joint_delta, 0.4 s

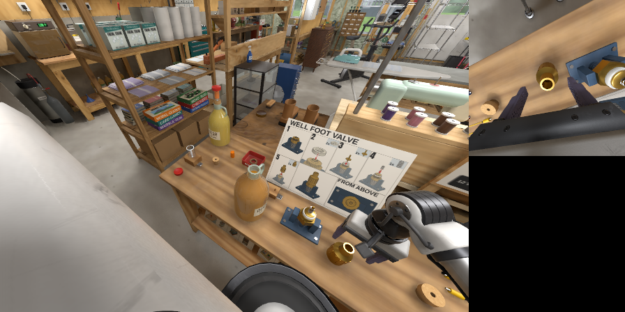R joints 95 91 -83 134 -85 94 -129, 544 -160 110, 0 0 -100, 19 98 0, 80. Torso joints 595. Base. Camera 238 45 610, 60 40 -70, 56 -83 0

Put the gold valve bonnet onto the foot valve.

R500491477502478490501500 B500500500
